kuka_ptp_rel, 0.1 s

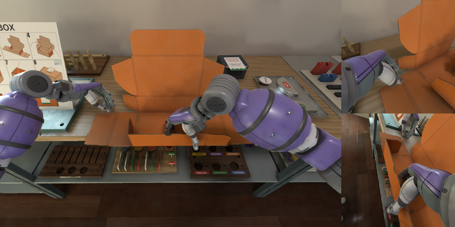R joints 75 35 -59 112 58 -78 15, 445 -36 869, -18 -8 -98, 63 76 -18, 96, tips 16 -8 123, 21 106 124, 4 106 125, -13 107 121. L joints 54 39 -12 92 67 -71 11, 564 224 898, -8 -47 -88, -98 19 -1, 9, tips 15 -34 125, 21 -59 126, 4 -59 126, -13 -57 122. Torso joints 421. Base. Head 0 48. Camera 167 0 1301, 67 0 -74, 0 -100 0

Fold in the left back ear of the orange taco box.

L: PTP_REL {A1 4.04, A2 -2.35, A3 -1.56, A4 -6.28, A5 -0.92, A6 1.31, A7 -3.35}
L: GRIP(0.0)
L: SET_thumb({thumb_x 0.0, thumb_y -5.7, thumb_z -3.0})
L: SET_index({index_x 0.0, index_y 4.0, index_z -1.9})
L: SET_middle({middle_x 0.0, middle_y 1.0, middle_z -0.9})
